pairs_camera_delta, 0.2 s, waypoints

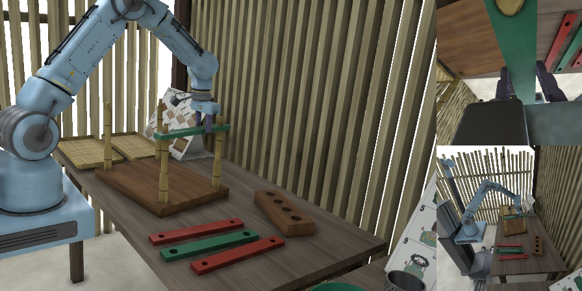R -63 -65 1296, -7 96 28, 67 26 -70, 39. Base. Camera 1308, 8 -96 -28

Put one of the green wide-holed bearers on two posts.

position x=-1 y=+7 z=+2 rotation rx=-0.1 ry=+0.0 rz=+0.0 grip=-39 | base forward=+0 left=+0 turn_left=+0.0
